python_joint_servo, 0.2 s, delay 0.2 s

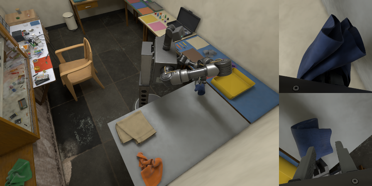R joints 118 7 -119 128 -59 0 122, 422 -94 973, 17 -2 -98, -98 11 -18, 38. L joints 37 9 -41 78 -61 12 80, 484 -112 900, -11 -98 -14, 58 5 -81, 5. Torso joints 733. Base. Camera -115 -977 2038, -3 56 -83, 100 7 1
right.servo_j([2.068, 0.120, -2.071, 2.229, -1.035, -0.001, 2.134])
right.gripper.move(0.038)
left.servo_j([0.649, 0.152, -0.716, 1.367, -1.057, 0.210, 1.402])
left.gripper.move(0.005)
torso.move(0.733)
base.move(0.000, 0.000, 0.000)

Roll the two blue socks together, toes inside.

right.servo_j([2.065, 0.178, -2.080, 2.130, -1.028, 0.094, 1.991])
left.servo_j([0.648, 0.153, -0.716, 1.368, -1.057, 0.212, 1.400])
